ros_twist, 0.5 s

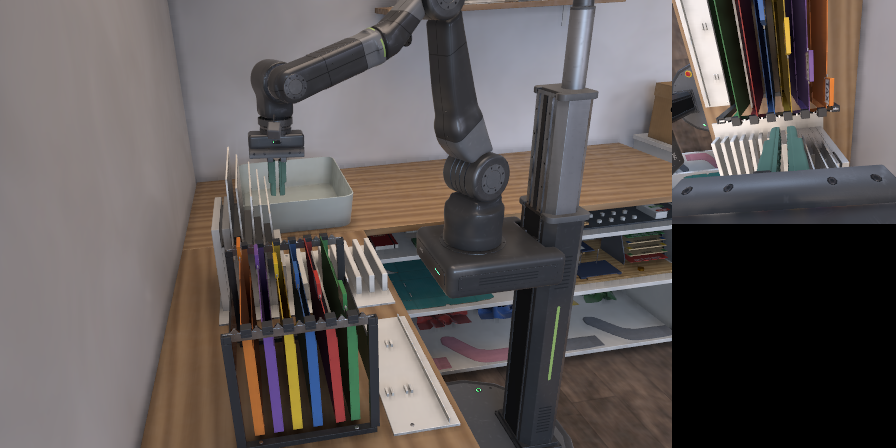R 546 101 385, 6 1 -100, 100 -1 6, 7. Base. Camera 592 1194 766, -14 -91 -40, -98 17 -5

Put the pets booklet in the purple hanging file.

twist: {linear: {x: 0.104, y: -0.198, z: 0.047}, angular: {x: -0.01, y: 0.03, z: 0.00}}
gripper: {position: 0.022}
cmd_vel: {linear: {x: 0.000, y: 0.000}, angular: {z: 0.000}}
